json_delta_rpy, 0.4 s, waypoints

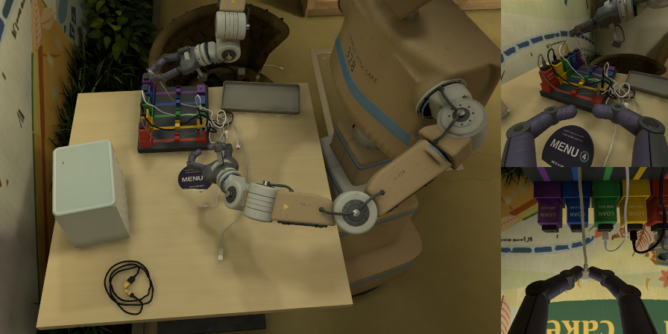R 603 -294 172, 89 -26 -36, 30 95 5, 4, tips 0 -9 145, 0 11 145. L 534 -29 114, 14 -94 -31, -99 -15 1, 18, tips 0 18 130, 0 -17 130. Base. Camera 685 730 1124, -20 -53 -82, -94 34 1

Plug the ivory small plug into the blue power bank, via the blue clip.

{"right": {"position": {"x": 2.0, "y": -0.9, "z": 6.3}, "rotation": {"roll": 0.0, "pitch": 0.0, "yaw": -0.1}, "grip": 0.00, "thumb": {"thumb_x": 0.0, "thumb_y": 34.2, "thumb_z": -23.2}, "index": {"index_x": 0.0, "index_y": -49.8, "index_z": -45.9}}, "left": {"position": {"x": 0.1, "y": 0.0, "z": -0.1}, "thumb": {"thumb_x": 0.0, "thumb_y": -0.1, "thumb_z": 0.0}, "index": {"index_x": 0.0, "index_y": -0.7, "index_z": 0.2}}, "base": {"forward": 0.0, "left": -0.1, "turn_left": 0.0}}
